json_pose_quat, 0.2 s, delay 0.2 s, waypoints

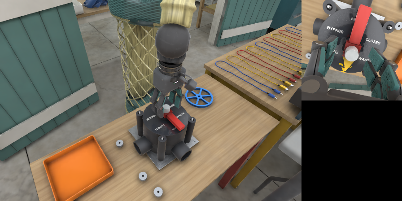R 521 -613 194, 0 -1 -100, -26 -97 1, 63. Camera 749 -975 645, -45 55 -71, 77 63 0
{"arm": {"position": [0.521, -0.613, 0.194], "rotation": [0.003, 0.992, -0.129, -0.001], "gripper": 0.063}}

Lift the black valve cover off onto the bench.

{"arm": {"position": [0.521, -0.612, 0.158], "rotation": [0.001, 0.991, -0.130, -0.001]}}
